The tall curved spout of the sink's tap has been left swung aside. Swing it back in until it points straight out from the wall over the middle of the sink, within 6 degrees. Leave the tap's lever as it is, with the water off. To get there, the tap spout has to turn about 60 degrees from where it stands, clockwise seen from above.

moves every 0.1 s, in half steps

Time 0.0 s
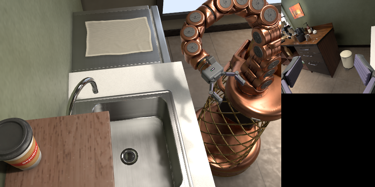C556 R580707391558507419420526446096e578685486

hold
R494500502502502499500
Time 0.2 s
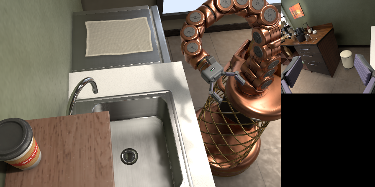C556 R579707391558507419420526446096e578685486

R482502504503504501500
R459504511508508504500
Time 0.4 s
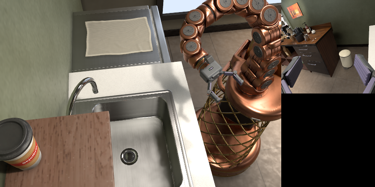C556 R577707392556509418419527448096e578685486

R436504517512514505500
R417504523515520508500
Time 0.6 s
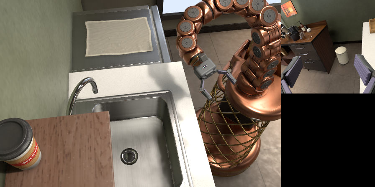C556 R569708394551514415416528454096e578683487

R401504526516524510500
R395504528518526509500
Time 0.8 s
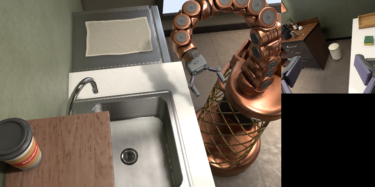C556 R558708397543521412411527463096e577681487

R390504529518528509500
R390506531517528507500
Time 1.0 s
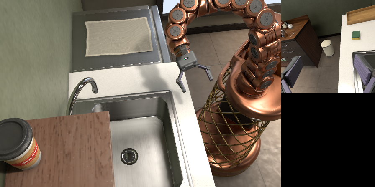C556 R547709401533528410407527474096e575678487

R390506531518528509500
R391504533518528509500
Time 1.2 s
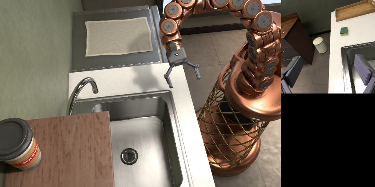C556 R535709404524535409405525485096e573677486

R390504531516530510500
R390506531516530510500
